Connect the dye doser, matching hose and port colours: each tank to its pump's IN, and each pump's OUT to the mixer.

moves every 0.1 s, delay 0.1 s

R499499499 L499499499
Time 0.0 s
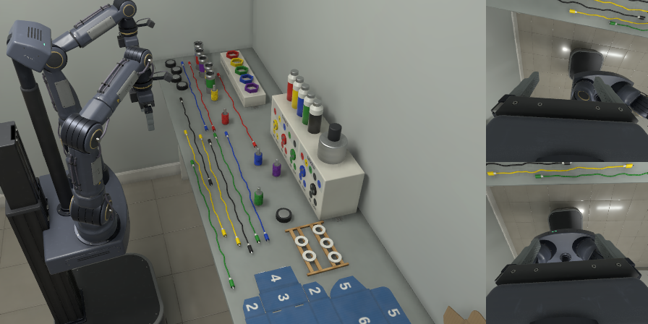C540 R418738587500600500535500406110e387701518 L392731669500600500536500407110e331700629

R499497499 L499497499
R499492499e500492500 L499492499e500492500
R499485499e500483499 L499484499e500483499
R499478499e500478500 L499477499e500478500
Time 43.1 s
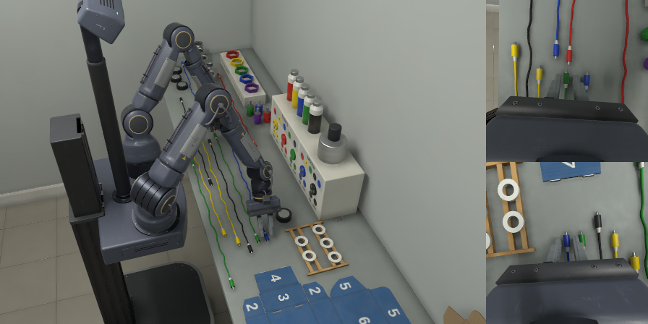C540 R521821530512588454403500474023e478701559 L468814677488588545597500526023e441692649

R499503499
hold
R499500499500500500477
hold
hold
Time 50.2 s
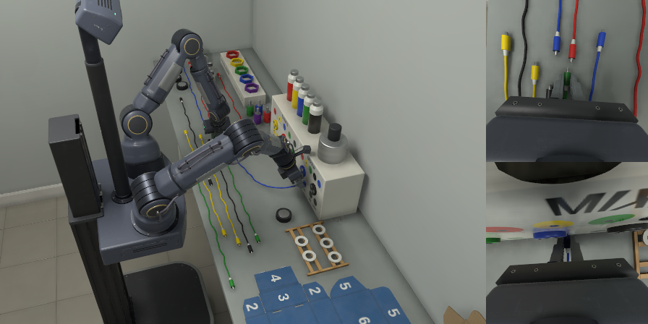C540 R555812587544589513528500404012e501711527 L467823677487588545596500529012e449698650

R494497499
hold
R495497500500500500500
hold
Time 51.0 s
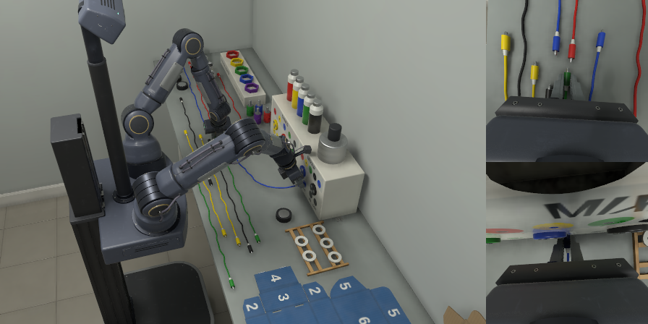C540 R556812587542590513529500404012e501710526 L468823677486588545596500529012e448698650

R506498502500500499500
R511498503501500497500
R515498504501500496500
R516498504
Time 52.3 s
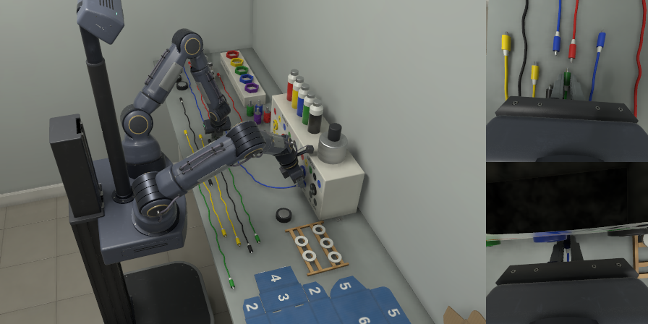C540 R556812587540591512529500404012e502711526 L468823677486588545596500529012e448698650

Re500500498
hold
R495498499500500500512
hold
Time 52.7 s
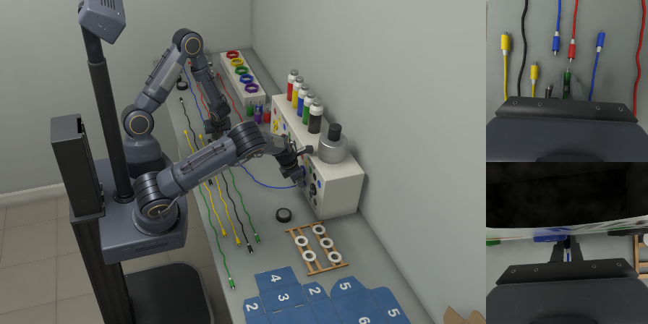C540 R556812587541590512529500404012e502711526 L468823677486588545596500529012e448698651

hold
hold
R498498499 L500500499
R493491497 L503493496500504500500
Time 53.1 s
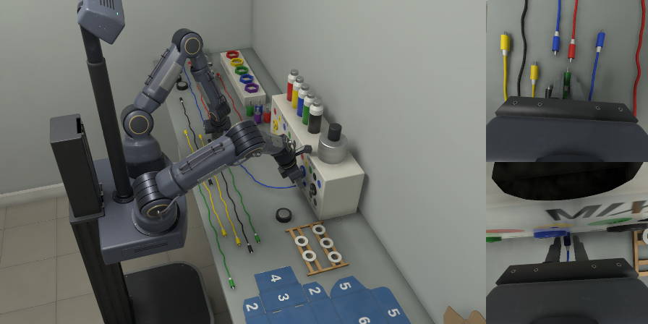C540 R555812587541590512529500404024e502710525 L468823677487588545596500529012e448698651

R485481494 L508484491500509500500
R479473486500502500500 L514478484499514501500
R477471477500504501500 L520478478499517503500
R482478464500508502500 L525481474499518502500
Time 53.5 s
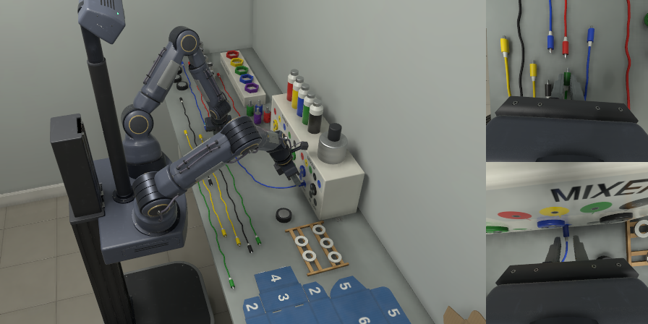C540 R549805584541590512528500404024e497704522 L471818674491589546599501517012e445694649

R489486453501512502500 L527484471499518501500
R492491447501514502500 L528488470500519500500
R493492446500515502500e484486471 L529490469500519500500
R494493446500515502500 L529493468500519500500
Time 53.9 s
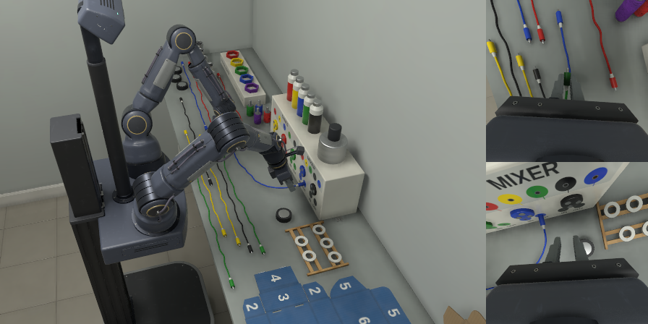C540 R544798566540591507512502401024e489694511 L483811662502589546599503489012e444691644

R495494445501515502500 L530494467499519500500
R494494446501515502500 L530495467499519500500
R494494445500516503500 L531496466499519500500
R495494446500516503500 L531497466500520499500
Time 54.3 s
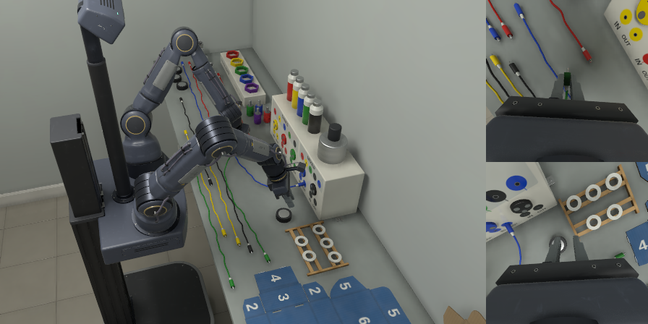C540 R542795543538592499490503401024e481689500 L496808649514589543593503462012e447691640

R495495446500516502500 L531497466500520499500e512507494
R495495446501516502500 L530498466499519500500
R495495447501516502500 L530498467499519500500
R495495446500516502500 L531498466499519499500
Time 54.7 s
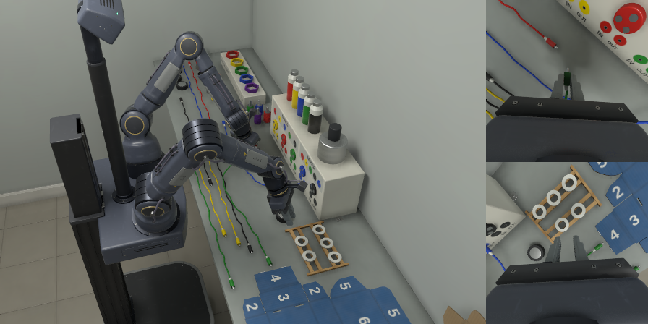C540 R540793517533594491464503407024e471685490 L511808633527590536576503435012e454694636

R495495447500515502500 L530499467499519499500
R495495447501515502500 L531499467499519499500
R495495446501516502500 L532500467499519499500
R495495448500515502500 L530502470499518498500
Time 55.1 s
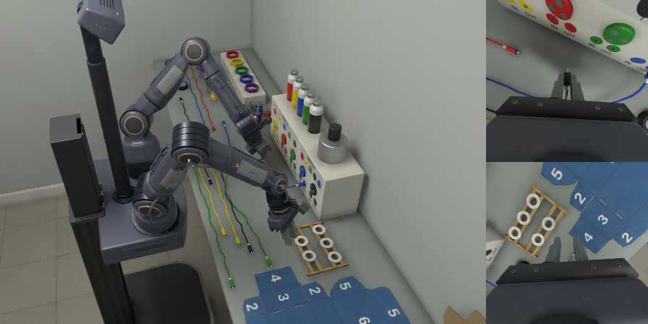C540 R539791497528595486446503416024e466684486 L524807620535590527557502418012e458697633

R495495447500515502500 L530504473499518497500
R494495447501515502500e496503488 L526508484500516497500
R494495449501515502500e498504488 L520511496500512498500
R494495450500514502500 L515510503
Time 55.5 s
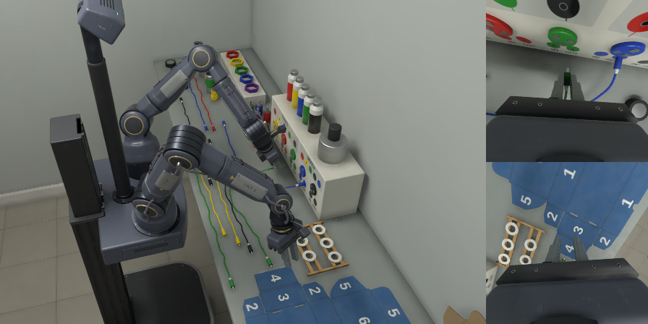C540 R537790474521596481429502430024e463684482 L536809609543589517535501406012e464703632

R495495456500512502500 L511505504499502500500
R496496466500510501500 L506500503500501500500
R497497477500507501500
R498498488
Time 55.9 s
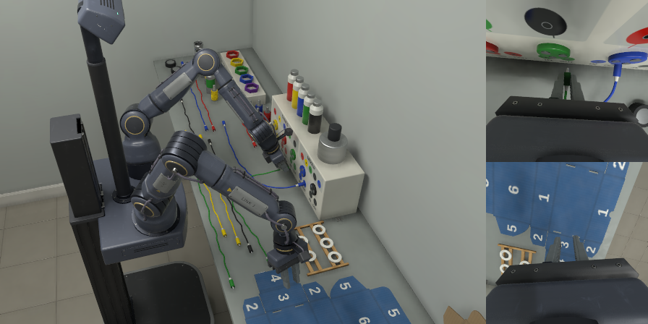C540 R536788455515597479417501444024e464686479 L542812610545589514529500404012e467707633

hold
hold
hold
hold
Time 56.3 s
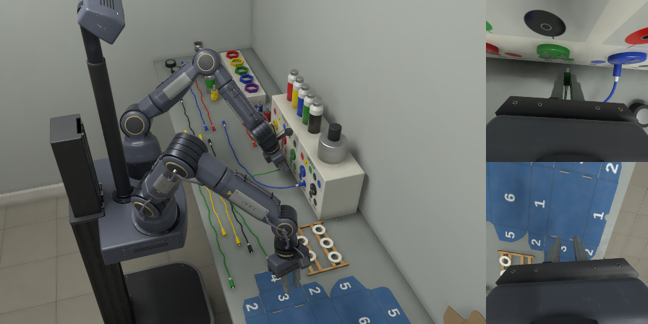C540 R536788452513597478416500446024e464687478 L542812610545588514529500404012e467707633

hold
R498499502 L498499502
hold
hold
hold
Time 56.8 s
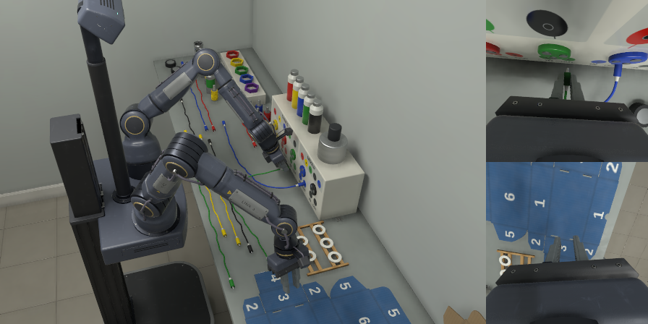C540 R535788453513597478416500446024e464686478 L542812610545588514529500404012e467707633

L503500503
L508500505499500500500
L511500506
L512499505500500499500
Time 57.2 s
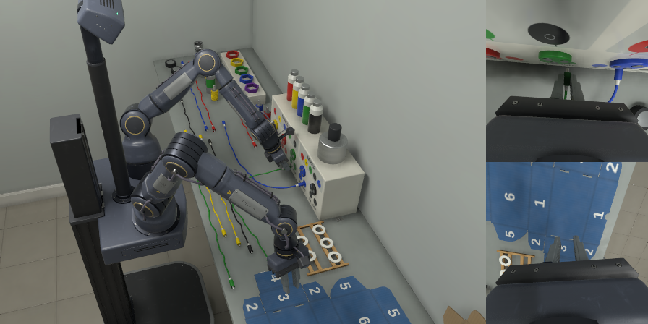C540 R535788452514597478416500446024e464686478 L544812612544589513529500404012e467708634

L511499504501500498500e504508502
L511499505
L515499506501500497500
L518499507
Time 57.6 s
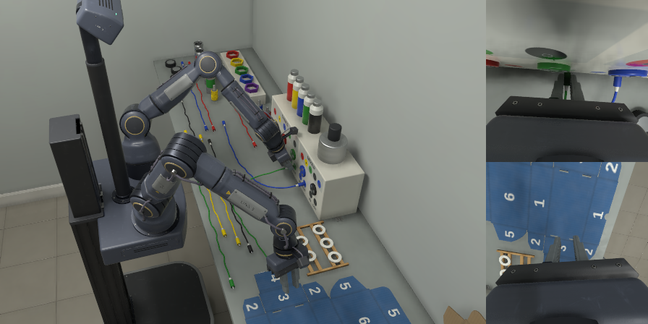C540 R535788452514597478416500446024e464687478 L547812612544589514529500404012e469711635

L517499507
L512499506
L503499504500500497500
L495499501500500499500
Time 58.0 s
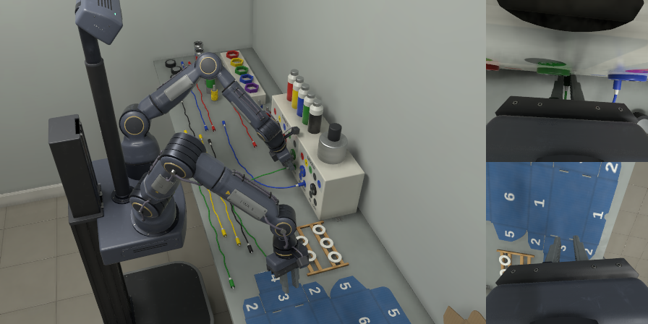C540 R535788452514597478416500446024e464687478 L548812612544589513529500404012e469712635

L493499500500500500500
hold
hold
hold
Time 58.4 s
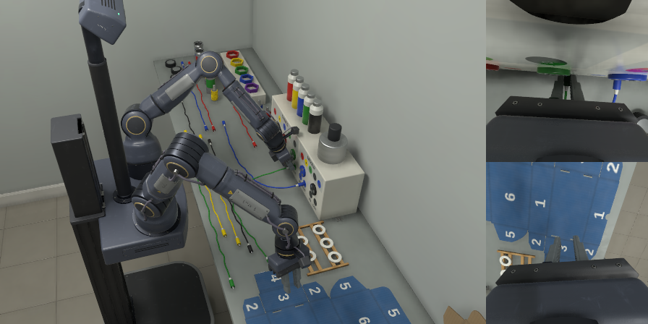C540 R536788453513597478416500446024e464687478 L548812612545588513529500404012e469711635

L494499500500500501512
hold
hold
hold
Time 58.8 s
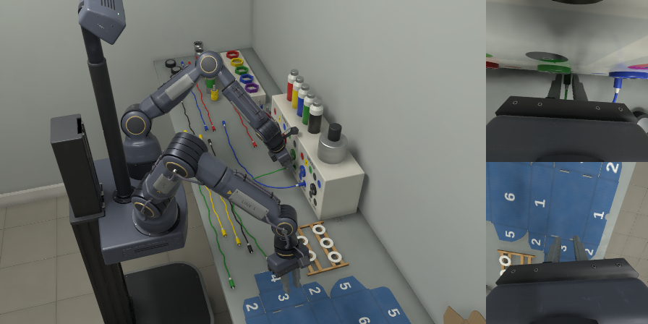C540 R535788453514597478416500446024e464686478 L547812612544589513529500404024e468710635

R499500503500500500509 L498498500
R495503512499499499500 L492490499500501500500
R489506522498497499511 L485481496500503500500
R483508533498495499500 L482478495500509500500
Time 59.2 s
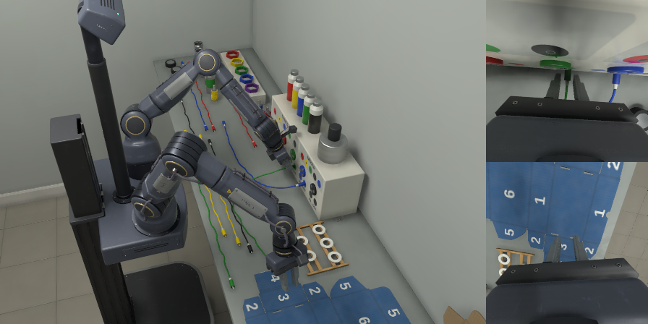C540 R534789456514596478416500445030e463686479 L545810612544589513528500404024e467709635

R480512541498494499500 L483481495500515501500
R478514545497493499500 L485486500500518502500
R478515546497493499500 L486489505499519502500
R478515547497493500500 L485493512499519501500
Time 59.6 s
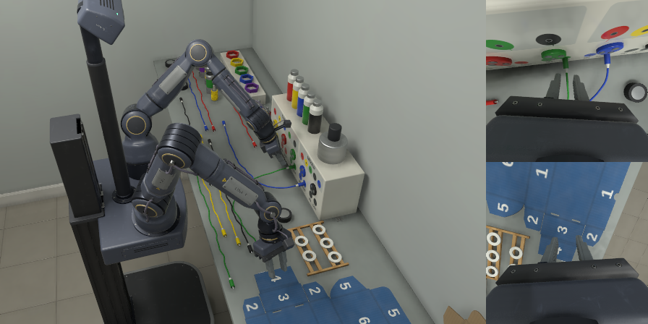C540 R526795473518595476422499438035e461683483 L538802610545589503506500400024e460703641

R478515546497493500500 L485497517499519500500
R478515546497493499500 L486499520499519500500
R477516546496493499500e517503510 L486501523499519500500
R478516545496493499500 L486502525499520499500e479519540
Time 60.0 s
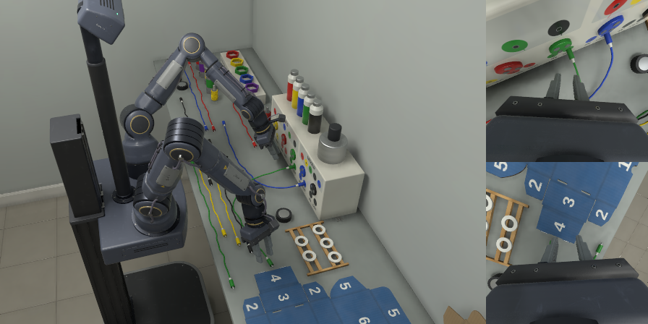C540 R515802495522594472430495429035e465682489 L532801619543590488475499403024e450706659

R480517544496493498500 L487503526500519498500e478522539
R482518542497494494500 L486504527500519499500
R484517538498495490500 L486505527500519499500
R489516527499496491500 L486505528500519499500
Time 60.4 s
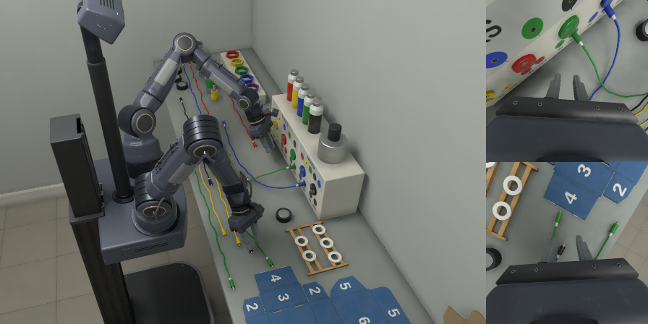C540 R508810513532590470437497423035e477687499 L526803631539589476449499414024e440715674

R494514516500498495500 L486505527500519499500
R497508506501500498500 L486506527500520499500
R498502501501500499500 L486506528500520499500
L486506528500519499500
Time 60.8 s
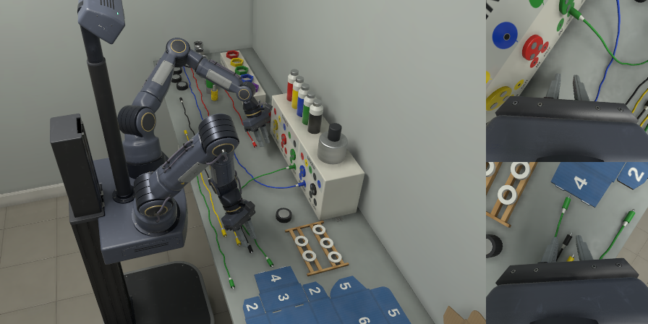C540 R506814517537588471438500422035e483690503 L521806641533588466429499429024e433724682

R499500499 L486507527500519500500
L486508527501519500500
L487508527501519499500e493524509
L487509525500518499500e497523507
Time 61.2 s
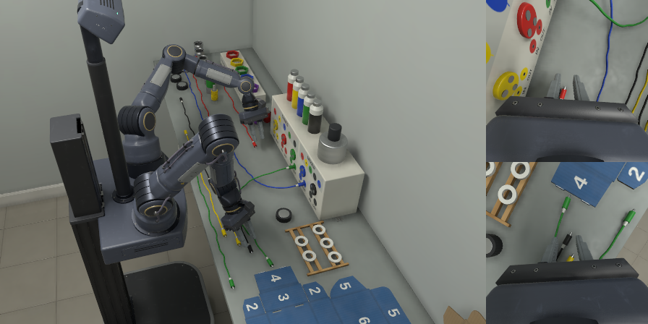C540 R506814517537588471438500421035e484690503 L515809653523588459412500452024e428733688

L488510521500517500500e501519504
L492510513501513500500
L496509506501509500500
L498505502
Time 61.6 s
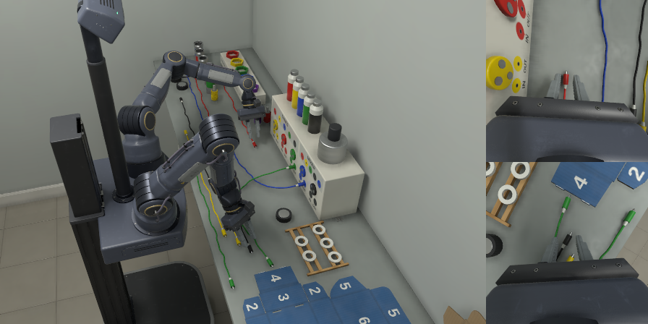C540 R506814517537588471438500421035e484690503 L511813661513588455404500472024e427741690

L499501500500501500500
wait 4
R500500498 L500499499
R500500497 L500498498
hold
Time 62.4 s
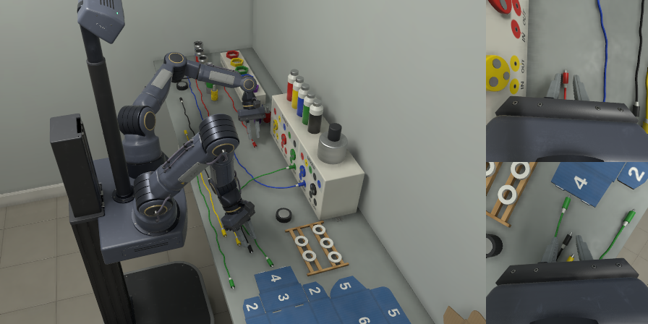C540 R506814517537588471438500421035e484690503 L511814661512588454403500474024e428743690

L500499499
hold
hold
L500510499500498500500
L501520499500496500500
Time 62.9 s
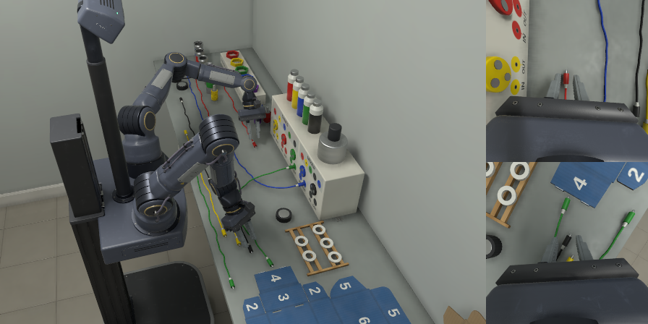C540 R506814516537588471438500421035e484690503 L511814661512588454403500474024e428743690

L500522499
L499517500
L499510500
hold
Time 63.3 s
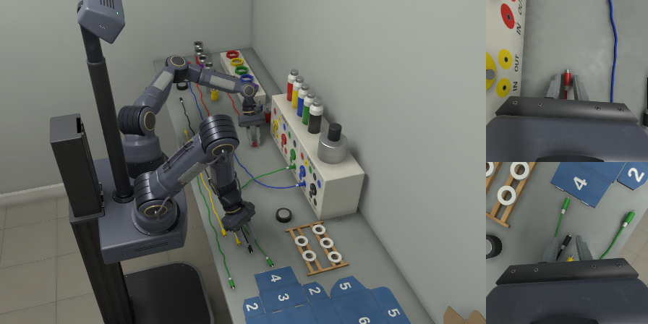C540 R506814516537588471438500421035e484690503 L512823661514588455404500471024e429747690

hold
L500500500501499500476
hold
hold
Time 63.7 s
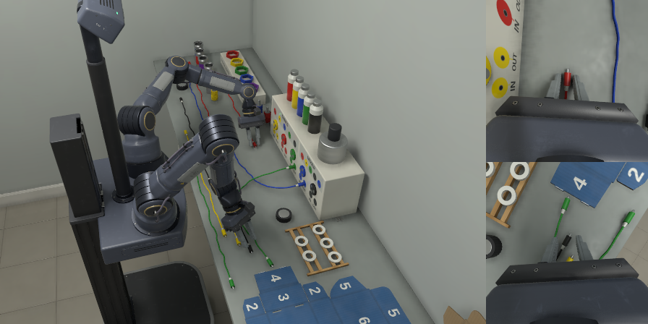C540 R506814516537588471438500421035e484690503 L512823661514588455405500470024e429747690

hold
hold
L499500499
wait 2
L499488498500497500500
